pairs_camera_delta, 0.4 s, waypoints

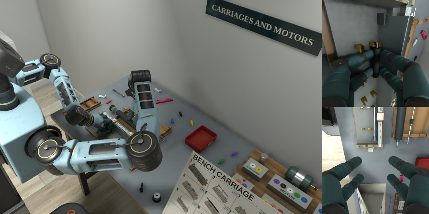R -79 65 1128, -3 75 66, 71 -45 54, 44, tips 18 -30 131, 19 30 131, -19 30 131, -19 -30 131. L -265 103 1355, 45 30 84, 55 -83 0, 7, tips 19 14 130, 19 -9 130, -19 -11 130, -19 13 131. Base. Camera 1039, 3 -75 -66

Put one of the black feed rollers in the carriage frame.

R: position x=+1 y=+0 z=+2 rotation rx=-0.1 ry=+0.0 rz=+0.0 grip=+1 thumb thumb_x=+0 thumb_y=+0 thumb_z=+0 index index_x=+0 index_y=+0 index_z=+0 middle middle_x=+0 middle_y=+0 middle_z=+0 ring ring_x=+0 ring_y=+0 ring_z=+0 | L: position x=+2 y=-3 z=+0 rotation rx=+0.1 ry=-0.2 rz=+0.3 grip=-7 thumb thumb_x=+0 thumb_y=-4 thumb_z=-1 index index_x=+0 index_y=+3 index_z=-1 middle middle_x=+0 middle_y=+5 middle_z=-2 ring ring_x=+0 ring_y=-9 ring_z=-4 | base forward=+0 left=+0 turn_left=+0.0
